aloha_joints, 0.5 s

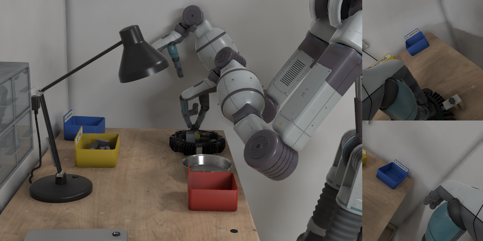R joints 33 11 11 116 16 -107 -9, 644 -321 208, 0 0 -100, 99 10 0, 119, tips 21 -14 152, 30 130 154, 6 130 155. L joints 38 15 -59 121 1 -108 65, 500 -86 77, 0 0 -100, -100 -10 0, 0, tips 20 -45 153, 25 -71 156, 9 -54 79. Torso joints 569. Base. Camera 396 1662 567, 8 -96 -27, -100 -9 3
[0.662, 0.260, -1.032, 2.109, 0.024, -1.885, 1.137, 0.00, 0.020, -0.045, 0.153, 0.025, -0.071, 0.156, 0.009, -0.054, 0.079, 0.577, 0.188, 0.186, 2.018, 0.288, -1.867, -0.152, 1.00, 0.021, -0.014, 0.152, 0.030, 0.130, 0.154, 0.006, 0.130, 0.155, 0.569, 0.000, 0.000, 0.000]

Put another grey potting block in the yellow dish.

[0.665, 0.257, -1.030, 2.110, 0.026, -1.890, 1.134, 0.00, 0.025, -0.064, 0.147, 0.028, -0.050, 0.148, 0.009, -0.056, 0.078, 0.578, 0.188, 0.185, 2.017, 0.288, -1.867, -0.152, 1.00, 0.021, -0.014, 0.152, 0.030, 0.130, 0.154, 0.006, 0.130, 0.155, 0.569, 0.000, 0.000, 0.000]
